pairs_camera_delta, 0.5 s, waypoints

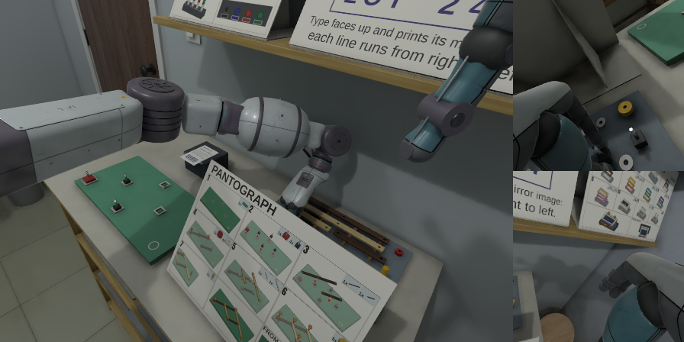R 187 -21 198, -5 82 57, 100 0 9, 119, tips 21 -14 152, 30 130 154, 6 130 155. L 100 141 800, -6 81 58, 59 -44 68, 16, tips 22 -32 153, 23 -84 155, 8 -54 93. Base. Camera 609, 6 -81 -58

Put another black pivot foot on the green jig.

R: position x=+0 y=+0 z=+0 thumb thumb_x=+0 thumb_y=+0 thumb_z=+0 | L: position x=+0 y=+6 z=+5 rotation rx=+0.0 ry=+0.1 rz=+0.0 grip=-6 thumb thumb_x=+0 thumb_y=-5 thumb_z=+0 index index_x=+0 index_y=+5 index_z=+0 middle middle_x=+0 middle_y=+0 middle_z=+0 | base forward=+0 left=+0 turn_left=+0.0
